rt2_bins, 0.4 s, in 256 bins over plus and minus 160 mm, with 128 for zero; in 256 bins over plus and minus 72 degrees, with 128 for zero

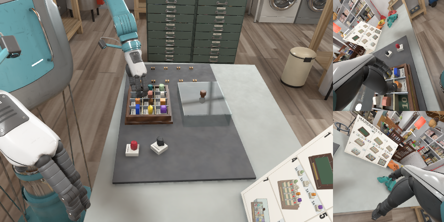R 484 -190 295, 0 0 -100, 100 0 0, 96, tips 15 -12 123, 21 106 124, 4 106 125. L 261 291 95, -2 -2 -100, -89 45 1, 27, tips 16 -26 124, 21 -67 125, 4 -69 125. Base. Camera 721 -289 584, -40 68 -62, 85 52 2

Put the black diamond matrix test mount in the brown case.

0 128 128 128 128 128 128 0 128 128 128 128 128 128 128 128 128 167 103 130 128 128 88 182 128 128 128 128 128 128 128 128 128 128 128 128
